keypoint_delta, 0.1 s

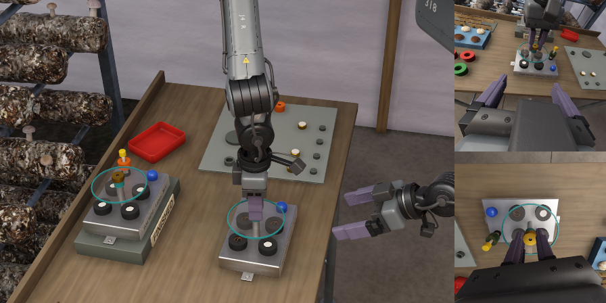R 16 991 1077, 0 100 -1, -9 -1 -100, 26. L 194 949 1005, -81 50 30, 35 0 94, 94. Base. Camera 1111, -3 61 79, 100 5 0

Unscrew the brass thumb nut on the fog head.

R499501501496500512504500488 L500500500 B500500500
